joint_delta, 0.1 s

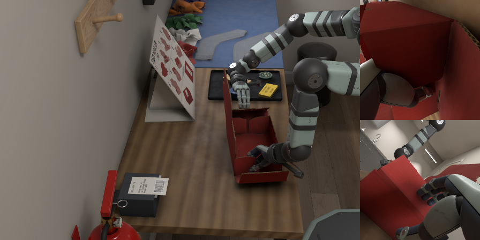R joints 69 49 77 70 -5 -69 -118, 492 -150 77, -2 73 -69, -4 68 73, 61, tips 12 3 104, 17 76 105, 4 76 105, -10 76 103. L joints 109 4 -9 111 -56 30 -125, 493 123 25, 67 3 -74, -3 100 1, 0, tips 13 -35 104, 18 -45 106, 4 -44 105, -11 -42 101. Torso joints 714. Base. Camera 633 1405 1105, 5 -82 -57, -100 -3 -5

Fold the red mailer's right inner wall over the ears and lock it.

R479511516579484605471500t500500500i500500500m500500500r500500500 L484505502491489509477500t500475487i498523488m500508495r501504498 T499 B500500500
